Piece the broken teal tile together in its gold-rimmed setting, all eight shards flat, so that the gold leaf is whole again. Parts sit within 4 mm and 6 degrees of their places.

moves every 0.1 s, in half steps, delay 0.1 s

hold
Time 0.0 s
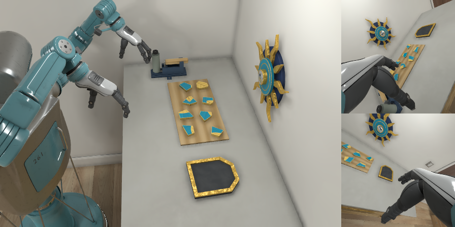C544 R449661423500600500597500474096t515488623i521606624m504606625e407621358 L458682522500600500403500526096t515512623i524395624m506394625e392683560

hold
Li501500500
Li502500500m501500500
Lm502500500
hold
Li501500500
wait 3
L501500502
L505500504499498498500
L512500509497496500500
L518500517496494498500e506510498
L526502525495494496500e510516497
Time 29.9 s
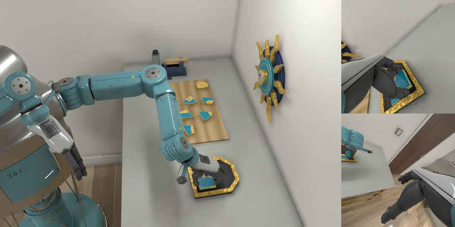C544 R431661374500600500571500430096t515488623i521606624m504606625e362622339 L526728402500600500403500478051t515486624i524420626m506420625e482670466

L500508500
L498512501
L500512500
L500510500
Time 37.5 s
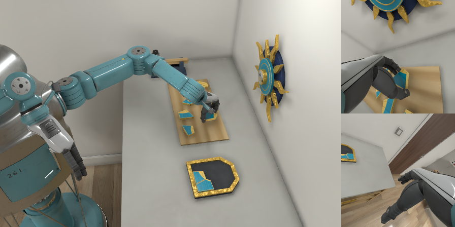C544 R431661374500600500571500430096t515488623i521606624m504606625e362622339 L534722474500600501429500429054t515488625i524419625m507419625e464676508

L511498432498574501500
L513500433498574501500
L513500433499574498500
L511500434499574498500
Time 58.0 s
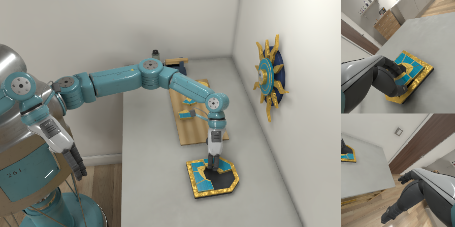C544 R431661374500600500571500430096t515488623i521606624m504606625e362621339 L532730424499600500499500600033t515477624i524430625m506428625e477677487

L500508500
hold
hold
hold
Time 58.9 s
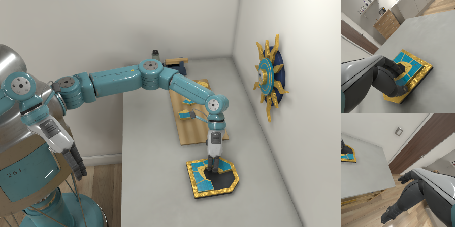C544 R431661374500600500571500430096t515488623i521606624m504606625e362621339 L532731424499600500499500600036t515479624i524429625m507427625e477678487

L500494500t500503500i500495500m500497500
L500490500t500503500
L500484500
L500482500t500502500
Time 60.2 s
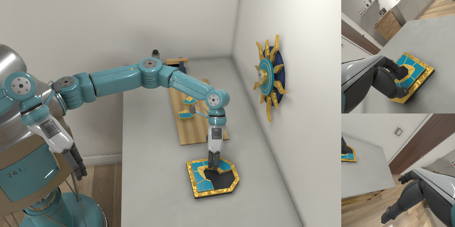C544 R431661374500600500571500430096t515488623i521606624m504606625e362621339 L532725425499600500498500600052t515486624i524420625m507420625e476676488

L478482561500492500500m500497500
L469488593500490500500
L462494613500488500500
L458498621500488500500
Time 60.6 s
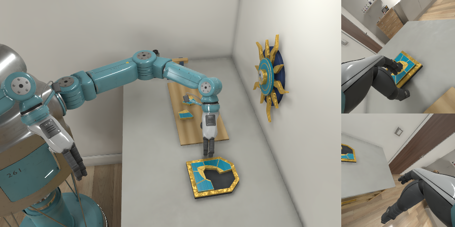C544 R431661374500600500571500430096t515488623i521606624m504606625e362621339 L527722440499600500492500600058t515489624i524417625m507417625e471675499

Re500502500 L456500622500488500500e426508582
L458500621500488500500
L458502621500488500500
L459502623501488502500
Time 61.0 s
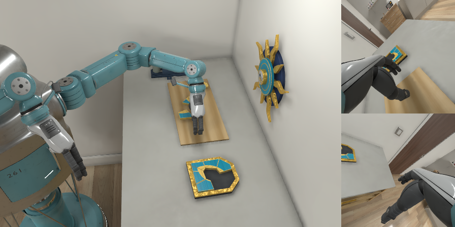C544 R431661374500600500571500430096t515488623i521606624m504606625e362622339 L517722469500600499482501598058t515489624i524417625m507417625e451677520

L460506617501488502500
L468512594500490500500
L476518568500494500500
L487520537501496502500e477510510
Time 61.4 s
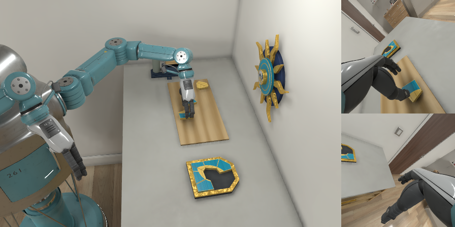C544 R431660374500600500571500430096t515488623i521606624m504606625e362622339 L510724489500600499475501597058t515489624i524417625m507417625e438678528

L496520515
L501514504
L500510500
hold
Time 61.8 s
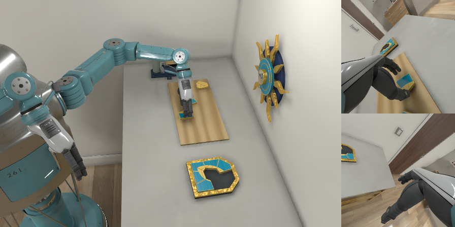C544 R431661374500600500571500430096t515488623i521606624m504606625e362621339 L510727491500600500474500597058t515489624i524417625m507417625e437679528

hold
hold
L502514499502498499500
L502528499
L500530500
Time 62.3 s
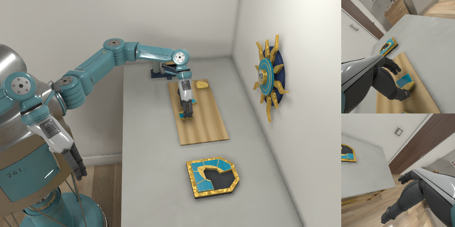C544 R431661374500600500571500430096t515488623i521606624m504606625e362621339 L510729491500600500474500596058t515489624i524417625m507417625e437679528

L500522500
L502512499
hold
hold
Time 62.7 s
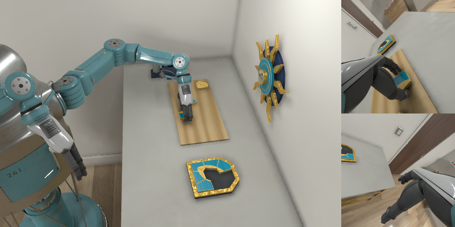C544 R431661374500600500571500430096t515488623i521606624m504606625e362621339 L510734491500600501473499596058t515489624i524417625m507417625e437679528

hold
Lt500493500i500506500m500506500
Lt500488500i500511500m500511500
Lt500492500i500508500m500508500
Li500501500m500501500
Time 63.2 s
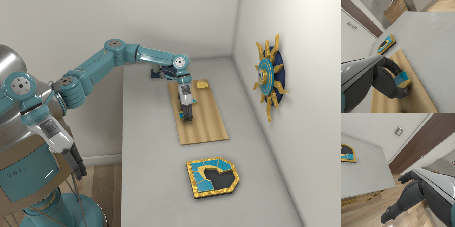C544 R431661374500600500571500430096t515488623i521606624m504606625e362621339 L510734491500600501473500596043t515483624i524425626m507424626e437679528

Lt501495499i500499500m500501499
hold
L498496501t500494499i500503499m500505499
L498486501
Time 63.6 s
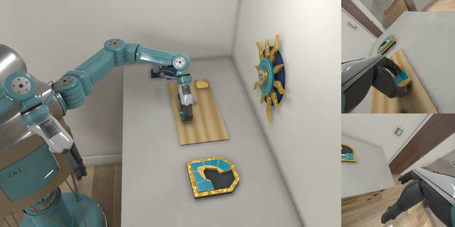C544 R431661374500600500571500430096t515488623i521606624m504606625e362621339 L510734491500600500473500596043t516481624i524424626m507422625e437679528

L502470493
L507452480
L516450451
L528462414500498500500
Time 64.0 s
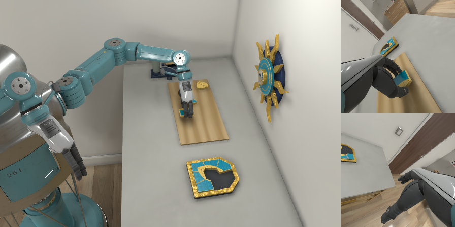C544 R431660374500600500571500430096t515488623i521606624m504606625e362621339 L511726488500600500473500596042t515482624i524425625m507423625e438678528

L538476390
L540490380500498500500
L540498380
L540500380499498498500
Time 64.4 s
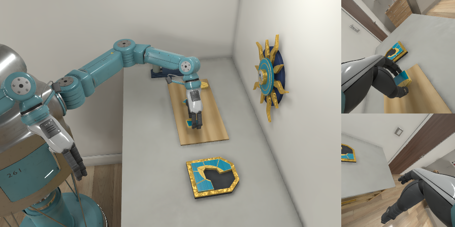C544 R431661374500600500571500430096t515488623i521606624m504606625e362621339 L518722465500600501472499596042t515482624i524425625m507423625e449676521

L540498380497496500500
L540500380
L539500381500498500500
L539500379
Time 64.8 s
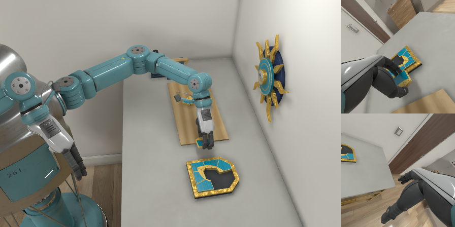C544 R431661374500600500571500430096t515488623i521606624m504606625e362621339 L528722436499600500470500595042t515482624i524425625m507423625e468675504

L539500381499498498500
L539504381499498498500e548494404
L534510398499498498500
L527514423
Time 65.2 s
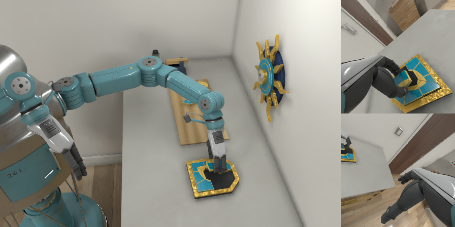C544 R431661374500600500571500430096t515488623i521606624m504606625e362622339 L535723414499600500469500595042t515482624i524425625m507423625e477675488

L517520455499498498500
L506520481
L502516496
L502512499
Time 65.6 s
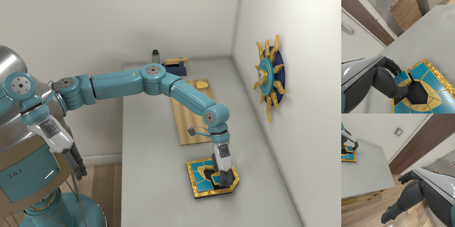C544 R431660374500600500571500430096t515488623i521606624m504606625e362622339 L538727405500600500468500595042t515482624i524425625m507423625e480676477

L501506502
hold
hold
L500500500
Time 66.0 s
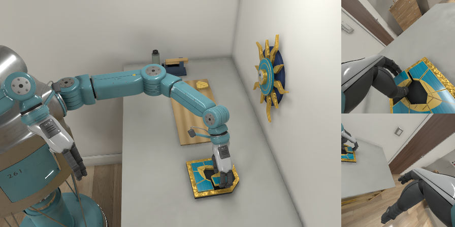C544 R431661374500600500571500430096t515488623i521606624m504606625e362622339 L538728406500600500468500595042t515482624i524425625m507423625e480676477

hold
L499500498502500499500
L499502498504502495500
L499506498504502492500
L500510500
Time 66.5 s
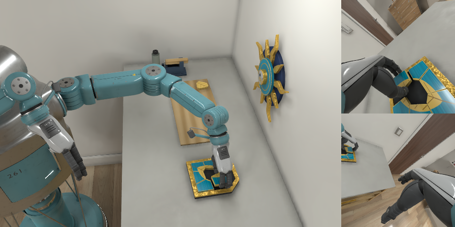C544 R431661374500600500571500430096t515488623i521606624m504606625e362622339 L538729405503600501469500595042t515482624i524425625m507423625e480676478

L500512500
L500512500t499494499i500501500
L499510498
L500506497
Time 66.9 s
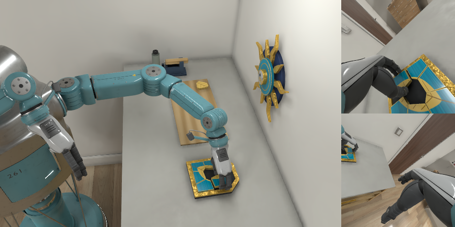C544 R431661374500600500571500430096t515488623i521606624m504606625e362622339 L538731405504600502469499595042t515482624i524425625m507423625e480677478

L499502496
L498500494
L499500496
hold
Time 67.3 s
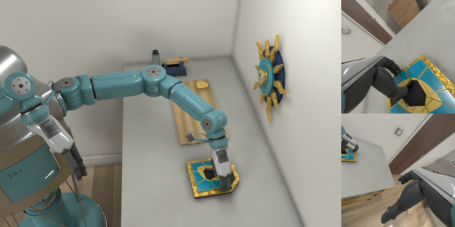C544 R431661374500600500571500430096t515488623i521606624m504606625e362622339 L538732404504600502469500595043t515481624i524425625m507423625e480677477

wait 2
Lt500497500i500501500m500502499
L500498500t501500500i500501500m500501500
L500496500t500501500i500499500m500499500
Lt500502500i500498500m500498500
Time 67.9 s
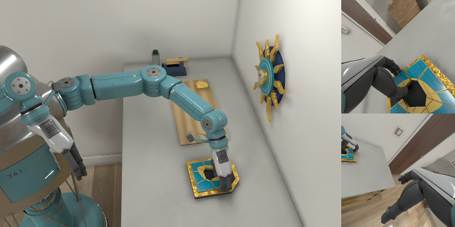C544 R431661374500600500571500430096t515488623i521606624m504606625e362622339 L538732404504600502469499595043t515482624i524425625m507423625e480677477

L500496500t500502500i500497500m500497500
L500494500t500504500i500496500m500497500
L500490500
L500484500
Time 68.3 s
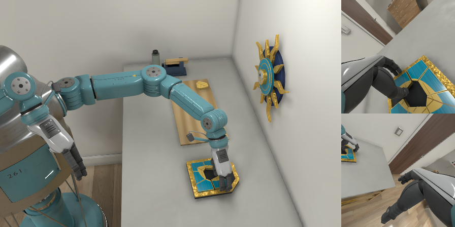C544 R431661374500600500571500430096t515488623i521606624m504606625e362622339 L538730404504600502469499595050t515485624i524421625m507420625e480677477

L500482500i500499500
L500484500
L500488500
hold
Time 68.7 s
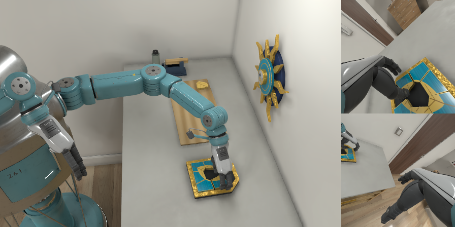C544 R431661374500600500571500430096t515488623i521606624m504606625e362622339 L538727404504600502469500595052t515487624i524420625m507419625e480676477

L500498500
hold
hold
L501490502497500500500t500505500i500494500m499495500
L506482498492500499500t500511500i500489500m499489500
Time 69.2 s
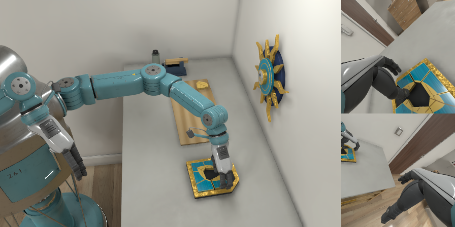C544 R431661374500600500571500430096t515488623i521606624m504606625e362622339 L538726404504600502469500595053t515487624i524420625m507419625e480676477

L523480488483500498500t500516500i500484500m500485500
L541484475478500497500t500518500i500483500m500483500
L549494469478500497500t500516499i499488500m500484500
L546506471478500497500
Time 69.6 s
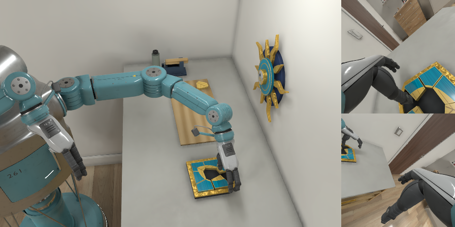C544 R431661374500600500571500430096t515488623i521606624m504606625e362622339 L544722400505599489469512594090t515506625i524400625m506401626e481677475

L530512483483498498500i500496499
L514516495490498497500
L504512499
L502508499
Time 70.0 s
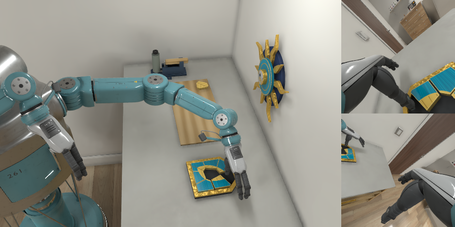C544 R431660374500600500571500430096t515488623i521606624m504606625e362622339 L549725397507597479468522592096t515512623i524395624m506393626e482681469

hold
hold
hold
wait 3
L500508500
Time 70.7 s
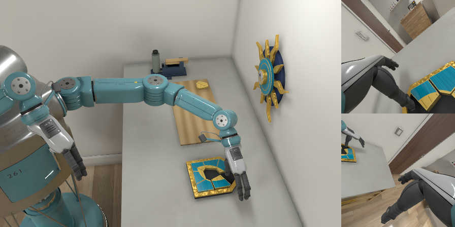C544 R431661374500600500571500430096t515488623i521606624m504606625e362622339 L550725397507597479468522592096t515512623i524395624m506393626e482681469

L500514500
L500518500
L500518500
L500514500e500500497
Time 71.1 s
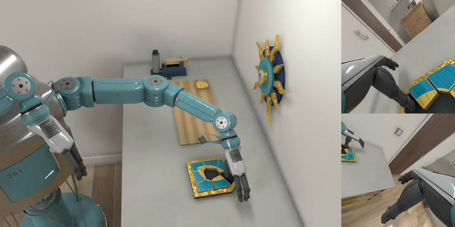C544 R431661374500600500571500430096t515488623i521606624m504606625e362622339 L550728397507597479468522592096t515512623i524394624m506393626e482682468

L500510500e500498497
L497504500e500498500
L496502498
L495500496
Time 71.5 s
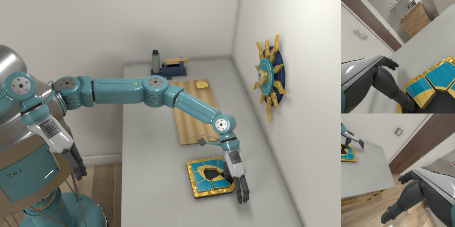C544 R431660374500600500571500430096t515488623i521606624m504606625e362622339 L549730396507597479468522592096t515512623i524394624m506393626e481683468

L496502495
L498500497
L496500495
hold
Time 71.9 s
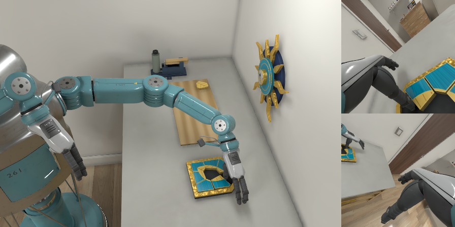C544 R431661374500600500571500430096t515488623i521606624m504606625e362621339 L548730396507597479468522592096t515512623i524394624m506393626e481682469

L500500500
L502494503
L502488503
L502480503
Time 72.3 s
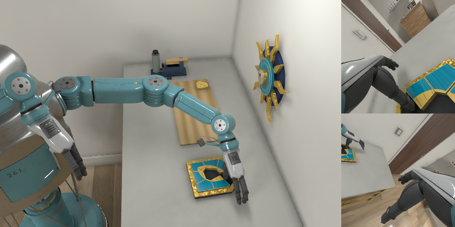C544 R431661374500600500571500430096t515488623i521606624m504606625e362621339 L549729396507597479468522592096t515512623i524394624m506393626e481682469

L503476500
L502478499
L500486500
L500492500
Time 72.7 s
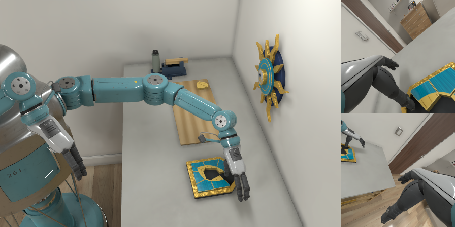C544 R431661374500600500571500430096t515488623i521606624m504606625e362621339 L549725396507597479468522592096t515512623i524394624m506393626e482681469

hold
hold
hold
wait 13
L498494507t500495502i500503501m500501500
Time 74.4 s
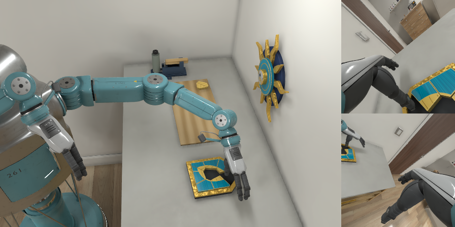C544 R431661374500600500571500430096t515488623i521606624m504606625e362621339 L549724396507597479468522592096t515512623i524394624m506393626e482680469

L494488519t500489501i500510501m500507499
L487488547503502500500t500484501i500515501m500512500
L480492577504502502500t500488500i500513500m500512500
L473496605505502504500i500510500m500512500
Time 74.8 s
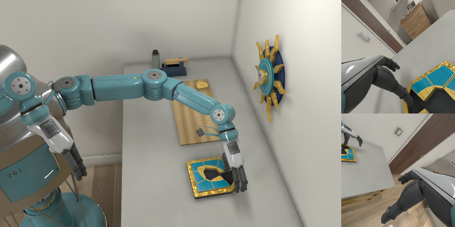C544 R431661374500600500571500430096t515488623i521606624m504606625e362621339 L547722405507598480469521593077t515499626i524409625m506404625e480679478

L466498622507502502500i500505500m500510500
L464498629507502502500t500499498i500503500m500505500
L465500631507502502500m500504500
L465500631508502504500i500501500m500501500
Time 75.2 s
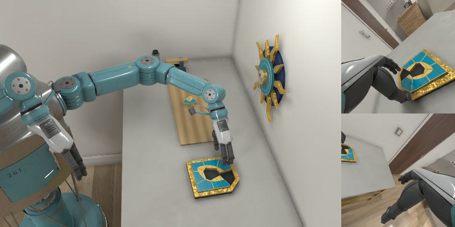C544 R431661374500600500571500430096t515488623i521606624m504606625e362621339 L540722429506599484470517594067t515495624i524414625m506413625e474678494

L465500631506502505500t500494500i500503500m500503500
L465500631505502504500t500499500i500501500m500501500
Re501500502 L465500631507502502500t500495500i500502500m500503500e449492555
L465500631508502504500t501500500i500499500m500499500
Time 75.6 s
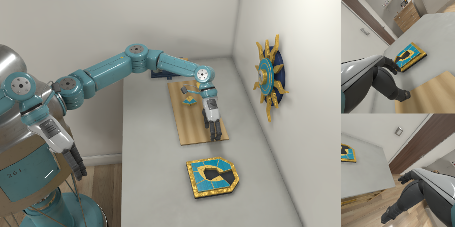C544 R431661374500600500571500430096t515488623i521606624m504606625e362622339 L532722461504599490471511595062t515492624i524416625m506415625e459674513

L467502629508502504500t501500500m500499500
L465502631508502504500t500501500
L465500631507502502500i500499500
L467502629507502502500
